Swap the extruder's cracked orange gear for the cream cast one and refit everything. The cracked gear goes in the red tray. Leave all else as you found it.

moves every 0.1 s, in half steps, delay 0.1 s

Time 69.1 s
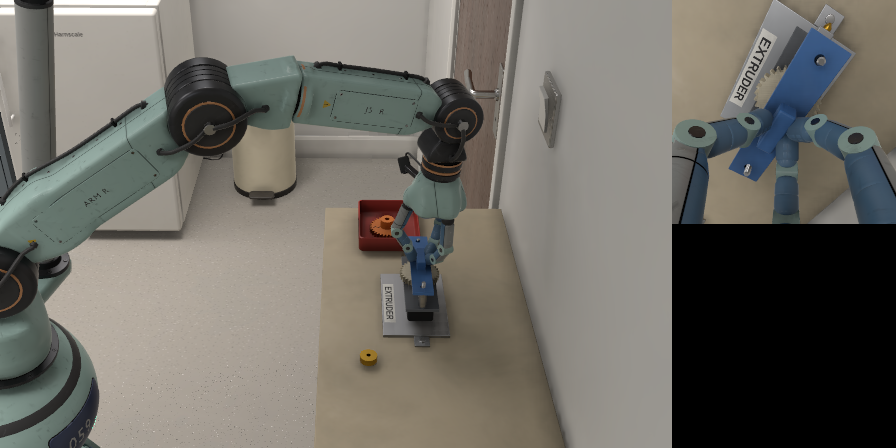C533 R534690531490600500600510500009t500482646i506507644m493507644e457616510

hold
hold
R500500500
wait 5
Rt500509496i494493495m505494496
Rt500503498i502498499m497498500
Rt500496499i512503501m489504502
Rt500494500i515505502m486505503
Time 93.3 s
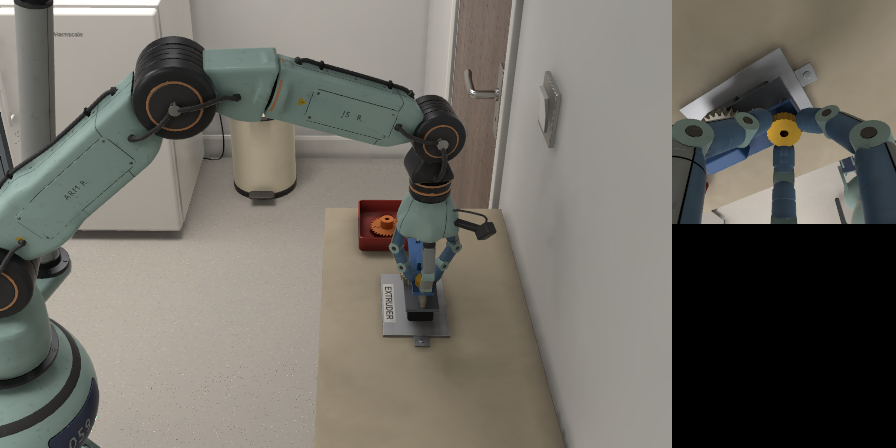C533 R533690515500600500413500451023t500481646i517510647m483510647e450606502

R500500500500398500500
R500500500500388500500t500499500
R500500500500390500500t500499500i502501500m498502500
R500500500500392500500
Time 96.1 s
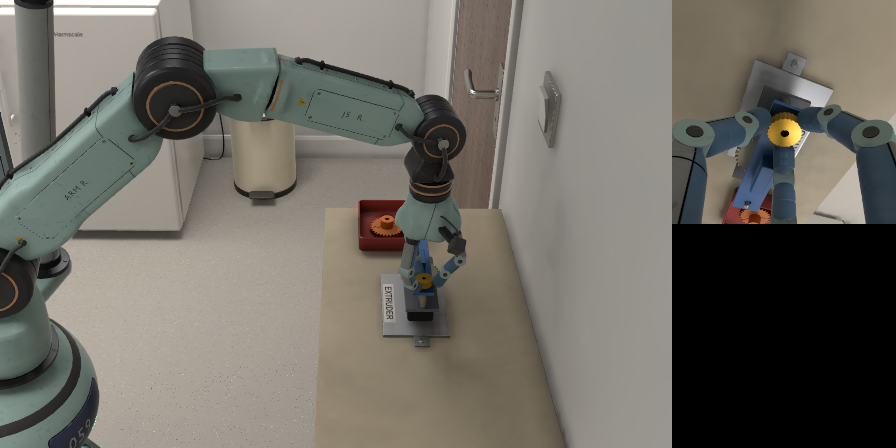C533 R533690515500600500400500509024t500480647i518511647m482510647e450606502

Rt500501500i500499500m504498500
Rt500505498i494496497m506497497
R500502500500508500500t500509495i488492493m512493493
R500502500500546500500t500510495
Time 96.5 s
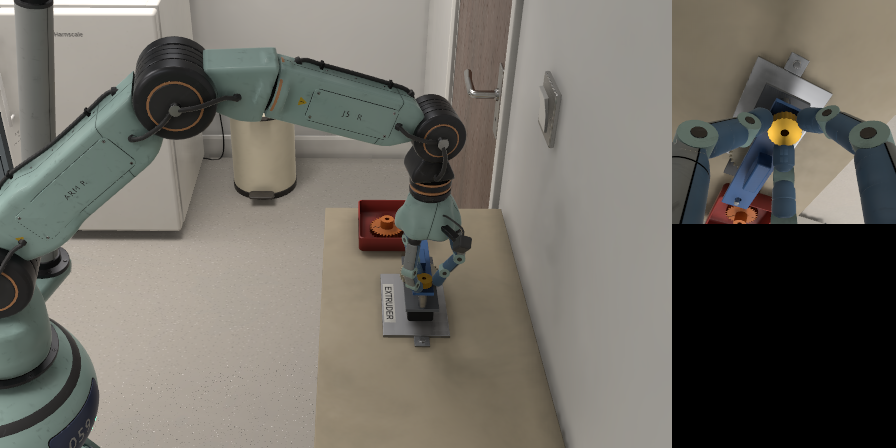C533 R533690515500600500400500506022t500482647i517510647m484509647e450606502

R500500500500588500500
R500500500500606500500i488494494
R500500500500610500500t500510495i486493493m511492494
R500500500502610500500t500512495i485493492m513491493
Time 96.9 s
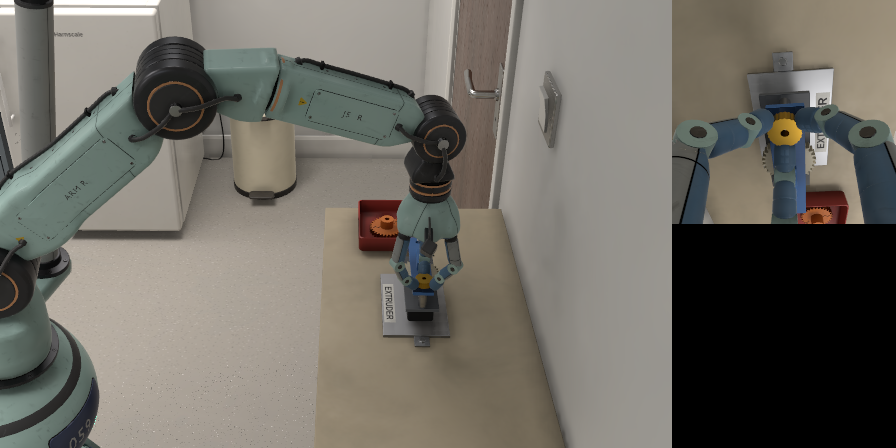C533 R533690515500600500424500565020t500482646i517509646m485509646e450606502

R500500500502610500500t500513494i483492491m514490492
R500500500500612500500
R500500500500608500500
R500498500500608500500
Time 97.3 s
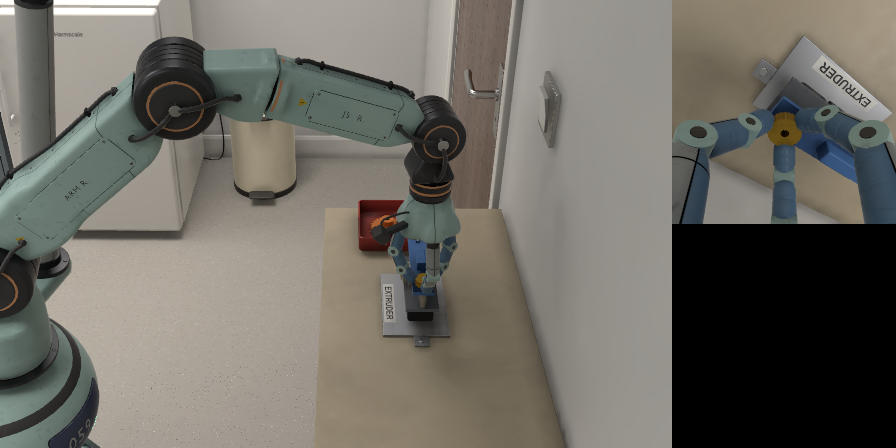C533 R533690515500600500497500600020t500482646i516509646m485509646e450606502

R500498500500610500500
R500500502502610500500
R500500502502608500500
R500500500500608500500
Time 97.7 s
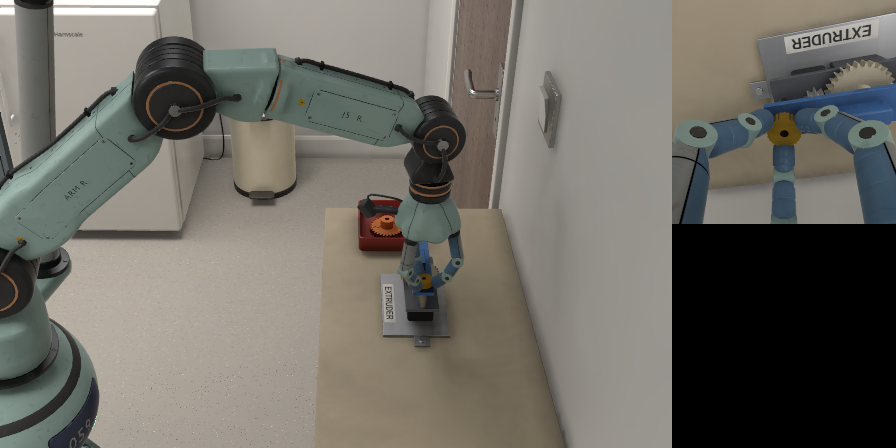C533 R533690515500600500572500570020t500482646i516509646m485509646e450606502

R502500500500610500500
R502498500500610500500
R500500500500610500500
R500500500502612500500
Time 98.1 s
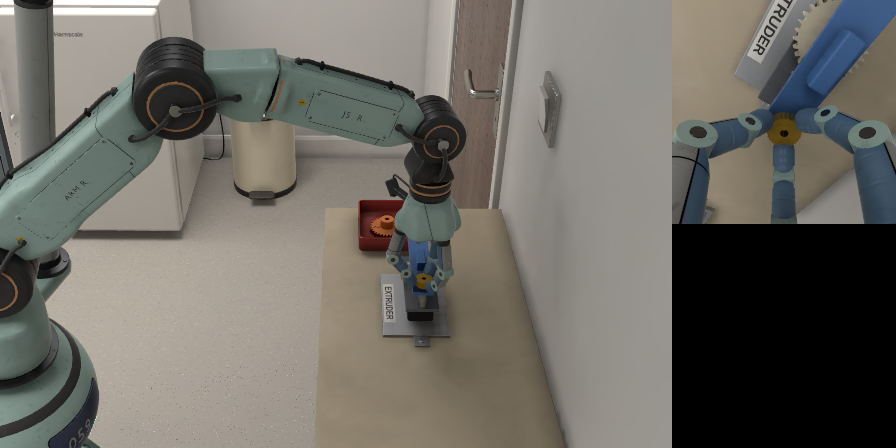C533 R533690515500600500600500494020t500482646i516509646m485509646e450606502

R502498500502610498500
R502500500500612500500
R502500500500610500500
R502500500500612500500
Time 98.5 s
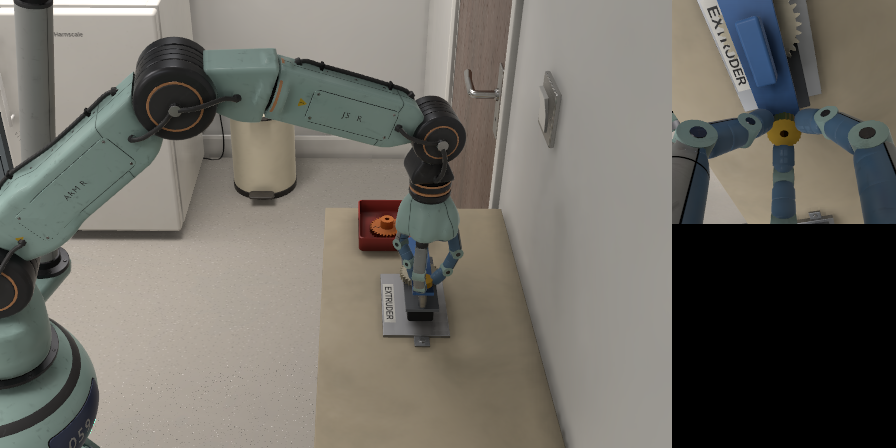C533 R533690515500600500563500422020t500482646i515509646m484509646e450606502

R500500500500610500500
R500500500500610500500
R500500500500610500500
R500498500500610500500
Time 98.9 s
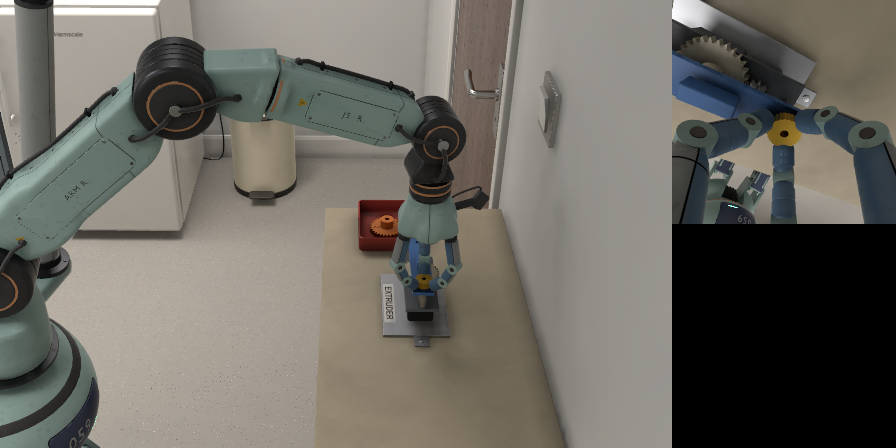C533 R533690515500600500484500401020t500482646i515509646m484509646e450606502

R500498500500610500500t500510495i488494494m512493494
R500500500500608500500t500503498i496498498m504497498
R500500500500596500500t500499500i501500500m499500500
R500500500500518500500t500497500i502502500m497501500
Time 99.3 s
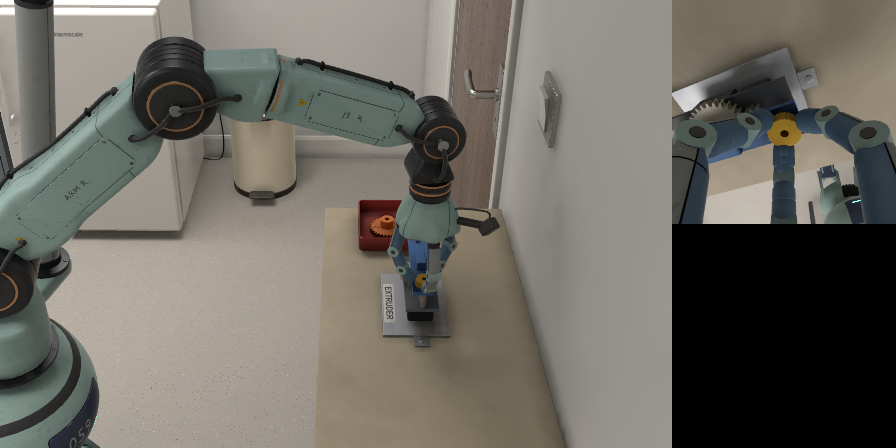C533 R533690515500600500417500444021t500482646i516510646m484509646e450606502

R500500500500434500500t500495500i504503500m496502500
R500500500500398498500t500494500i505503500m495503500
R500500500500392498500t500496500
R500500500498390500500i502500500m498502500
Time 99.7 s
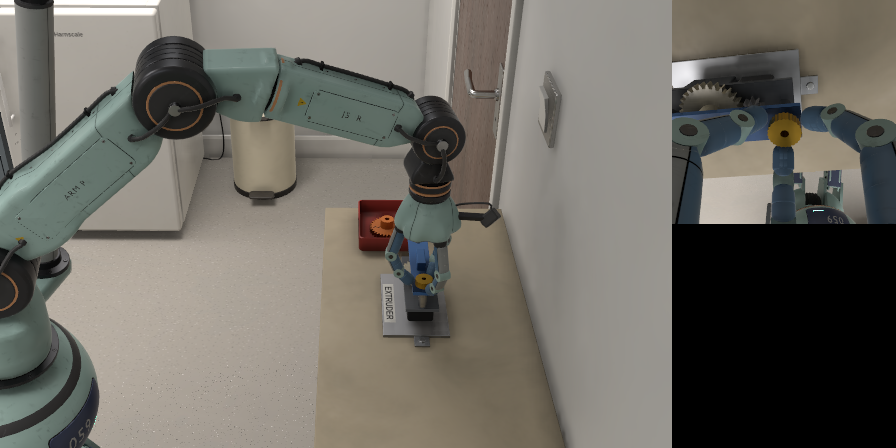C533 R533690515500600500450501413032t500476647i520512646m480511646e450606502

R500500500498390500500
R502500500500390500500
R500500500500392500500
R500500500500392500500
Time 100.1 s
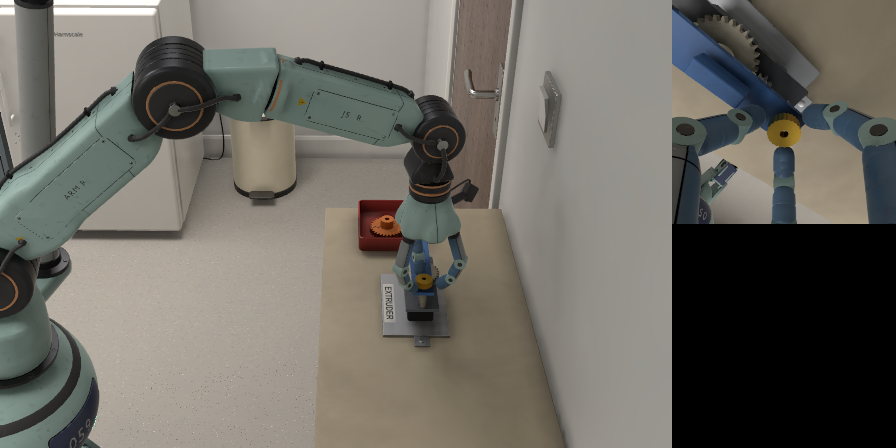C533 R533690515500600500531500405034t500475646i522512646m478513646e450606502

R500500500500390500500
R500500500498390500500
R500500500498390500500
R500500500500390500500
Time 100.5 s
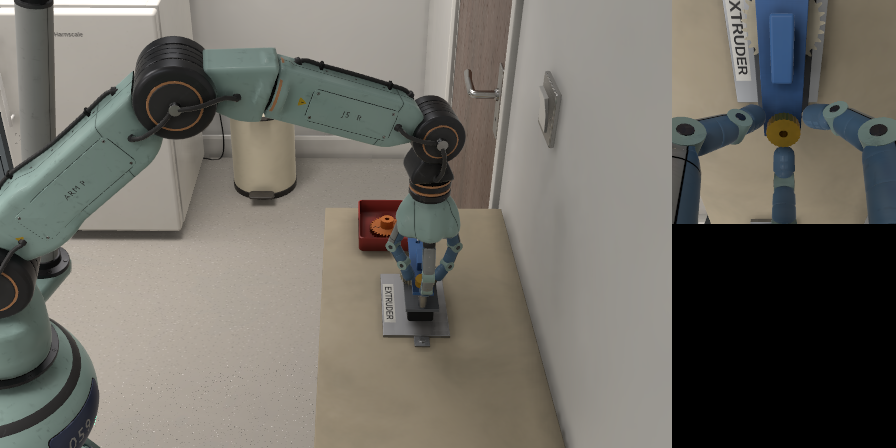C533 R533690515500600500591500458034t500475646i522512646m478513646e450606502

R500500498500388500500
R500500500500392500500
R500500500500392500500
R500500500498388500500
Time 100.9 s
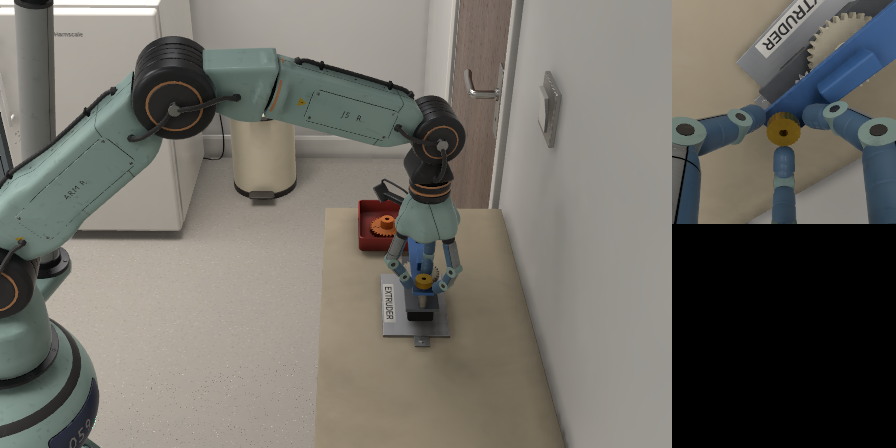C533 R533690515500600500592500540034t500475646i522512646m478513646e450606502

R500500500498392500500
R500500502500390500500
R500500500500390500500
R500500500498388500500
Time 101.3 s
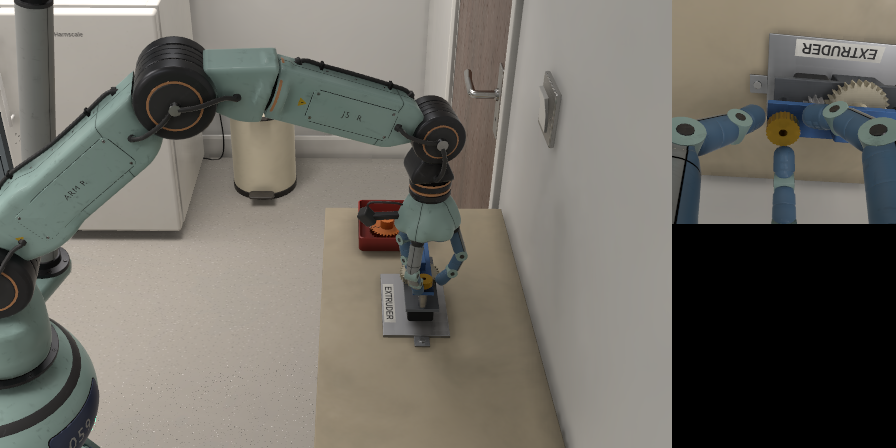C533 R533690515500600500533500594034t500475646i522512646m478513646e450606502

R500500500498390500500
R500500500500390500500
R500500500500388500500
R500500500500388500500
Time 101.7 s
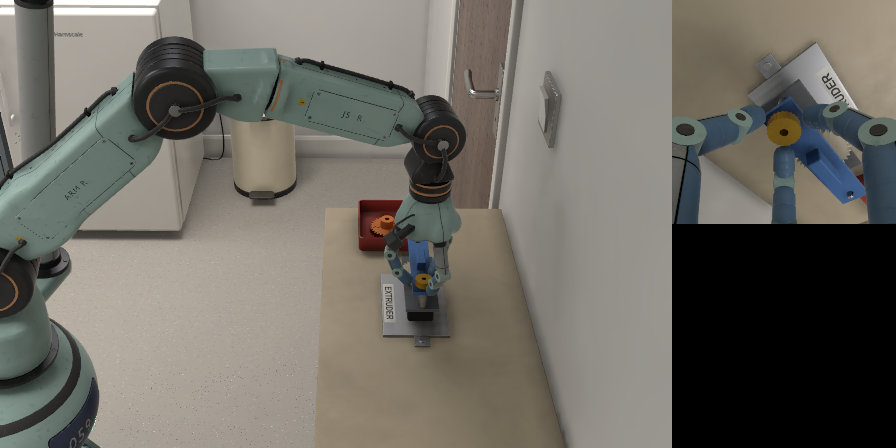C533 R533690515500600500451500587034t500475646i522512646m478513646e450606502

R500500500498392500500t500505500i496498500m504498500
R500500500498392500500
R500500500500398500500t500505500i496498500m504498500
R500500500500438500500t500505500i496498500m504497500
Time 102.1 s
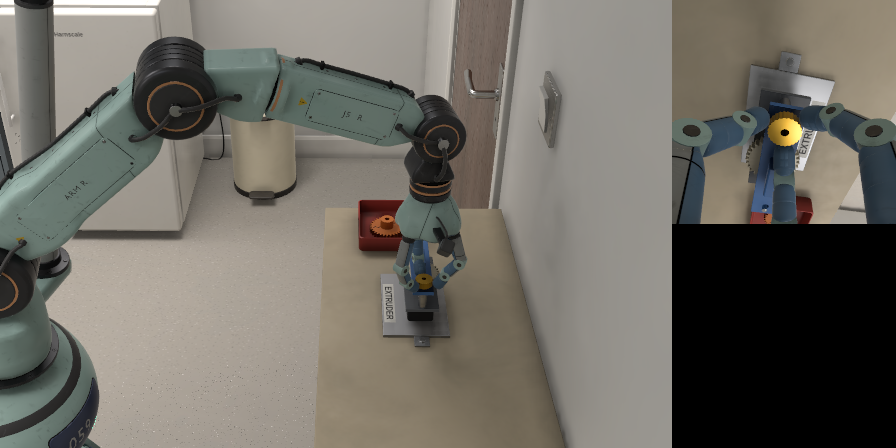C533 R533690515500600500403500524027t500479647i519511647m481511647e450606502

Rt500505500i496498500m504497500
Rt500501500i498499500m504497500
R500500500500500500500t500503498i496498498m503498498
Rt500508496i490494495m509495495
R500502500500508500500t500510495i488493493m512494493
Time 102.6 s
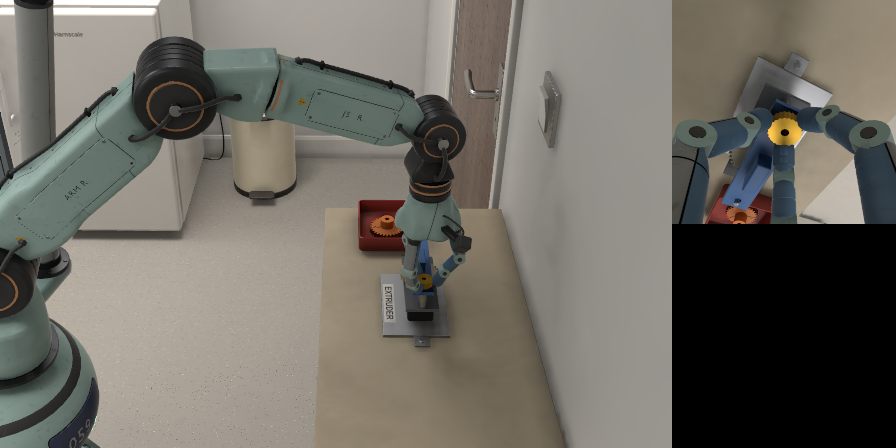C533 R533690515500600500400500505022t500482647i517510647m484509647e450606502

R500500500500546500500m511494494
R500500500500588500500t500509496i489493494
R500500500502606500500
R500498500502610500500t500510496i487493494m512492494
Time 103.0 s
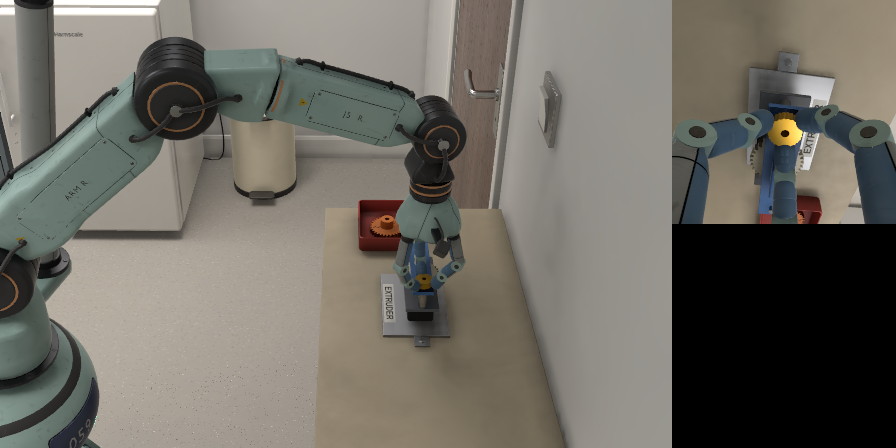C533 R533690515500600500412500548020t500483646i517509646m485510646e450606502

R500498500500610500500t500512495i485493493m513491493
R500500500500610500500t500513494i483492491m514490492
R500500500500610500500
R500498500500608500500
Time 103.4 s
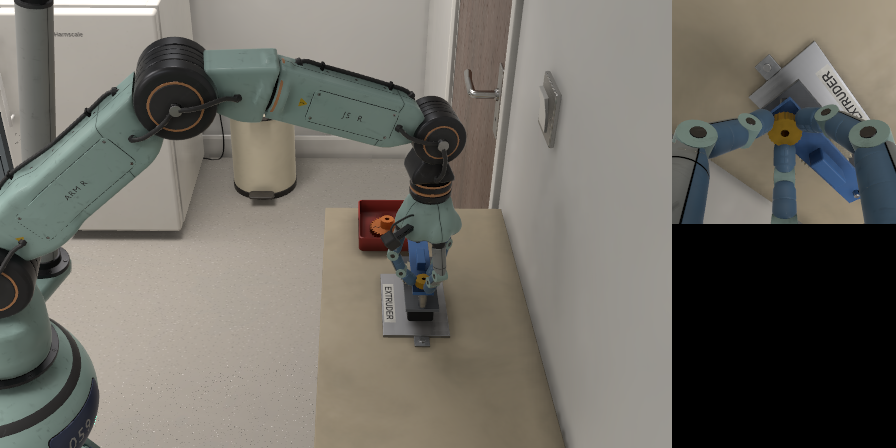C533 R533690515500600500476500597020t500483646i516509646m485509646e450606502

R500498502500610500500
R500500502502610500500
R500500500502612500500
R500498500500612500500
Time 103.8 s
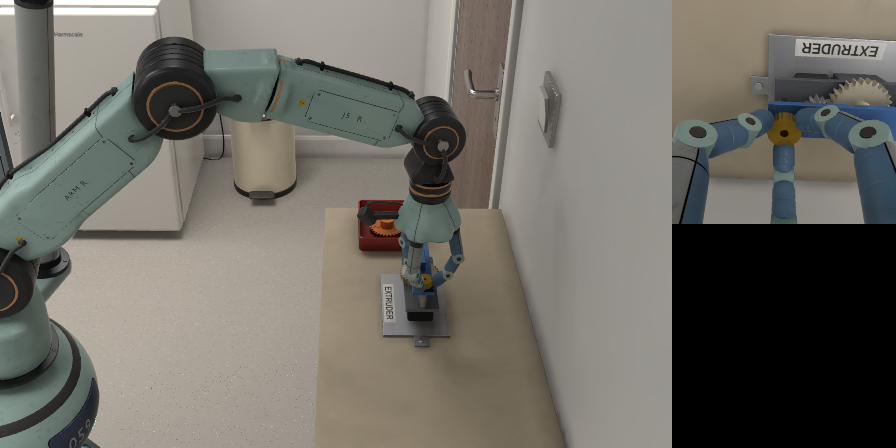C533 R533690515500600500555500583020t500483646i516509646m485509646e450606502

R500498502500610500500
R502500502500610500500
R502500500502610500500
R502498500502610498500
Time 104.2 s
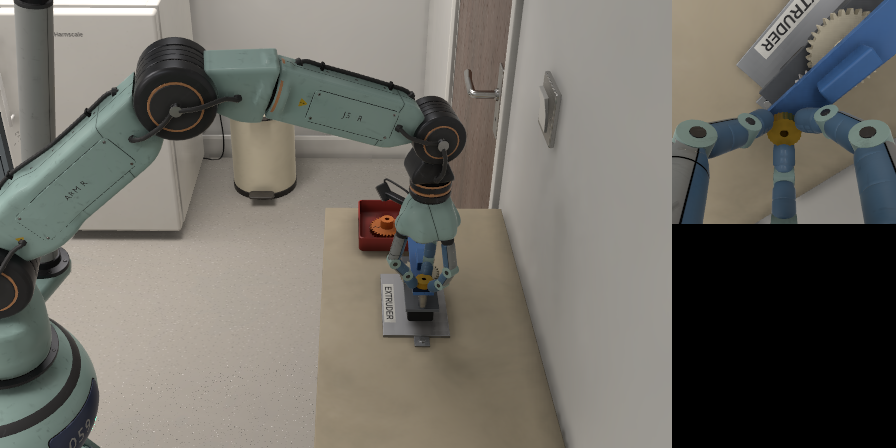C533 R533690515500600500599501515020t500482646i516509646m485509646e450606502

R500498500500612500500
R502498502500610500500
R502500500500608500500
R502498500500610498500
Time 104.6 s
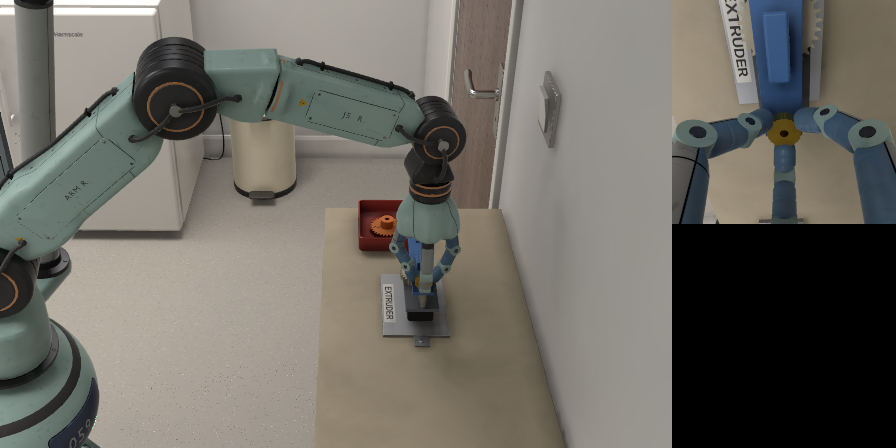C533 R533690515500600500578500437020t500482646i516508646m485510646e450606502

R502498500500612498500i483494492m513488492
R500500500500486500500
Ri482500493m511482491
hold
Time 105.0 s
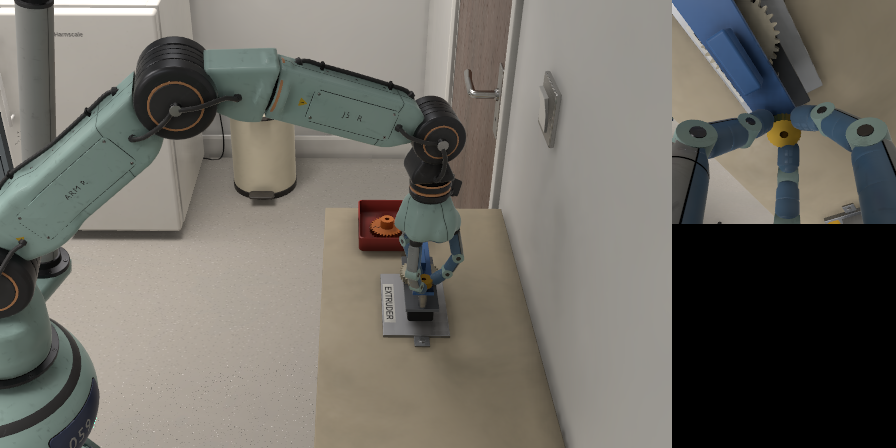C533 R533690515500600500558500419020t500482646i516506646m485512646e450606502

hold
hold
R500500500
hold
hold
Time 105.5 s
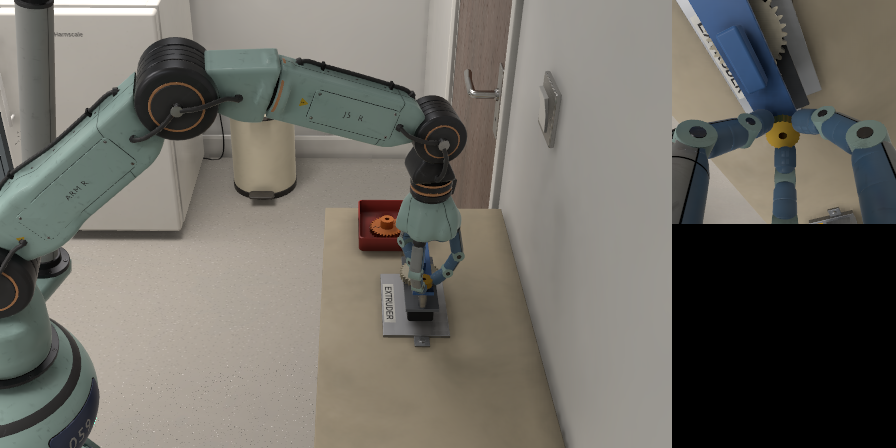C533 R533690516500600500560500420020t500483646i514507646m483511647e451606502

Ri486498493m514484490
R500500500
hold
Ri486499494m514483490
hold
hold
Rt500507497i493499497m508492496
Rt500501500i500499500m501500500
Rt500498500i502501500m498501500
Rt500496500i503502500m496501500
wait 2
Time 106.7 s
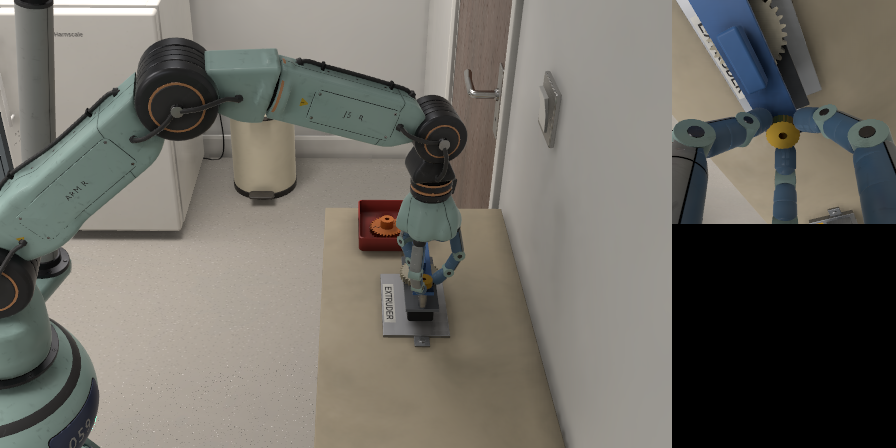C533 R533690516500600500560500420025t500480647i516508646m481512647e451607502

Rt500498500i502502500m500500499
Ri502502501m501500500
R498498500t500498500i503502501m500500499
R496494498m499500500
R495486495t500497500i504502500m498501500
R493476493500500498500t500497500i503502500
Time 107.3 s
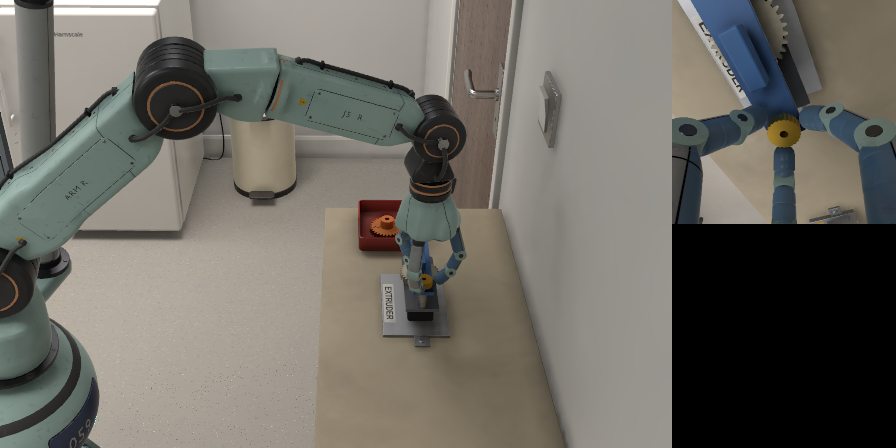C533 R533690515500600500559500420031t500476646i520511647m479512646e450606502

R485466488501500494500t500488500i510506500m490506500
R472456478499500488500t500478500i519512500m481511500
R456450466498500482500t500479500i519511500m481511500
R439446456499500476500i513508500
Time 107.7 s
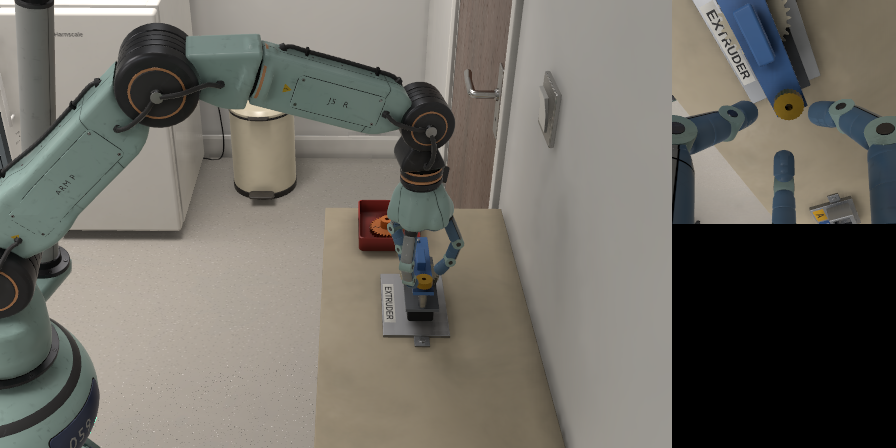C533 R529683513505600500559497420052t500465647i529517647m471517647e444599500

R431444451499500474500
R430444447499500474500
R434450450499500474500
R441458456501500478500
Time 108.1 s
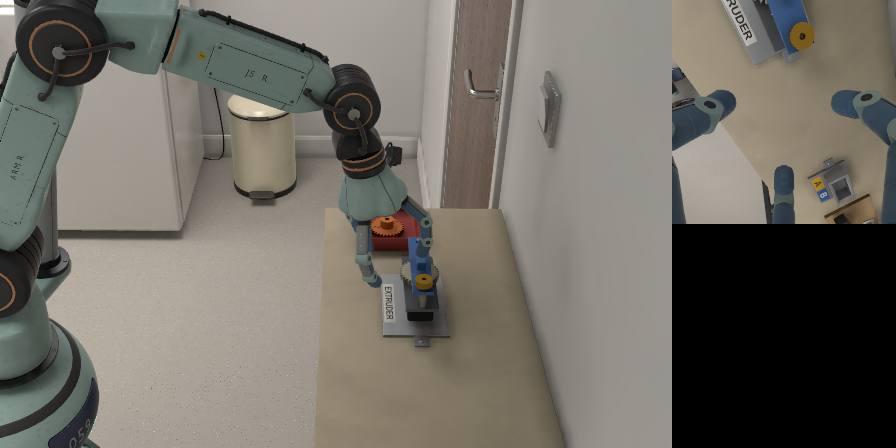C533 R516671502525597499558485420081t500451647i541524647m458524647e419583494

R454466468500500484500
R470478478499500490500
R487490488499500494500
R497496496
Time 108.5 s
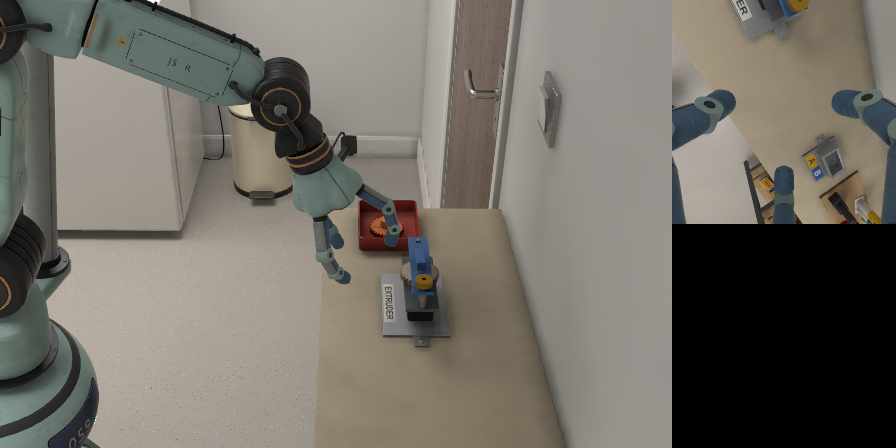C533 R506663495538593500555477420081t500451647i542524647m458524647e400578492

hold
R500500500
hold
hold
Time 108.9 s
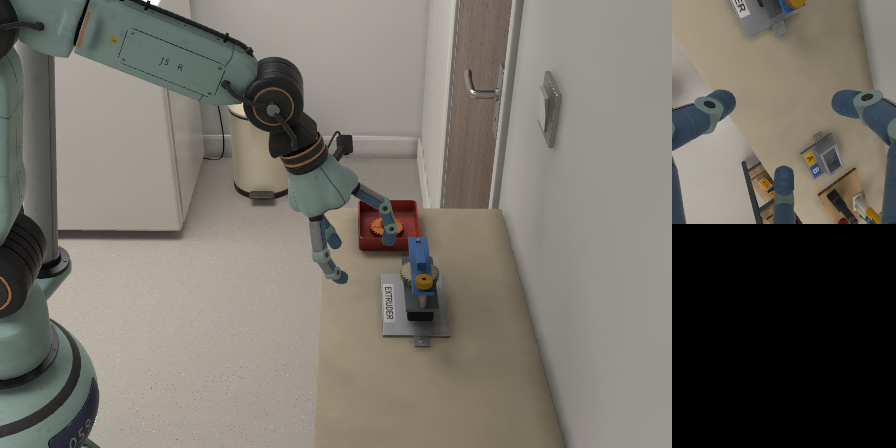C533 R505663494539592499555476420081t500451647i542524647m458524647e399577492

hold
hold
hold
hold
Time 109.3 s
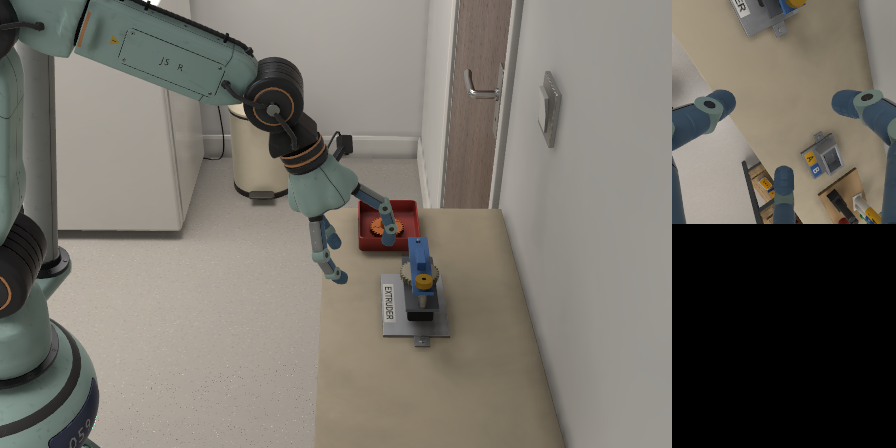C533 R505663494539592499555476420081t500451647i542524647m458524647e399577492

hold
hold
hold
hold
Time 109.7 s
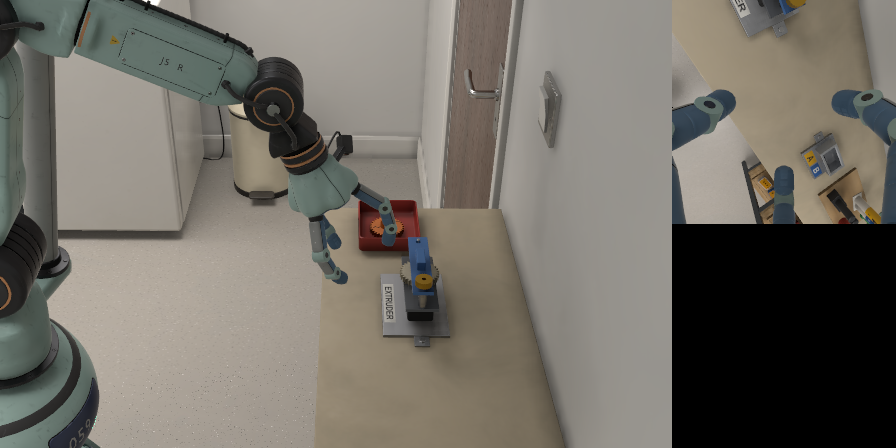C533 R505663494539592499555476420081t500451647i542524647m458524647e399577492

done
